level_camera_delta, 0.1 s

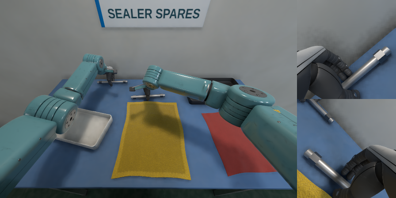R -5 441 453, 0 100 0, -9 0 100, 32, tips 15 23 125, 21 70 126, 4 71 125. L -233 442 579, 0 100 3, 4 3 -100, 32, tips 15 -23 124, 21 -71 125, 4 -70 125. Base. Head 0 46. Camera 1257, 0 72 70, 100 0 0

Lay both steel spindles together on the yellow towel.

R500500500500500500493t500505500i500496500m500496500 L500500500500500500494t500496500i500504500m500503500 B500500500 E500500
